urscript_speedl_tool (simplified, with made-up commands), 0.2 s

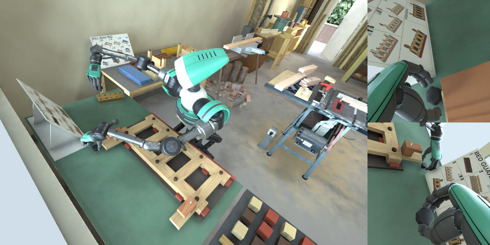R -443 651 1004, -1 100 -1, 11 -1 -99, 28, tips 15 26 124, 24 70 125, 7 69 125, -10 43 56, -22 42 51. L -368 814 656, -1 100 -1, 88 0 -47, 48, tips 15 -15 124, 23 -78 125, 6 -78 125, -10 -40 66, -21 -39 60. Base. Camera 849, 11 65 75, 99 -16 0

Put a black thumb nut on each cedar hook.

right: speedl(in_tool([0.000, 0.000, 0.000, 0.00, 0.00, 0.00]), a=5)
right: rq_move(219)
right: set_thumb([0.000, 0.000, 0.000])
right: set_index([0.000, 0.000, 0.000])
right: set_middle([0.000, 0.000, 0.000])
right: set_ring([0.000, 0.000, 0.000])
right: set_little([0.000, 0.000, 0.000])
left: speedl(in_tool([0.000, 0.000, 0.024, 0.00, 0.00, 0.00]), a=5)
left: rq_move(126)
left: set_thumb([0.000, 0.000, 0.000])
left: set_index([0.000, 0.000, 0.000])
left: set_middle([0.000, 0.000, 0.000])
left: set_ring([0.000, 0.000, 0.000])
left: set_little([0.000, 0.000, 0.000])
set_base([0.000, 0.000, 0.00])
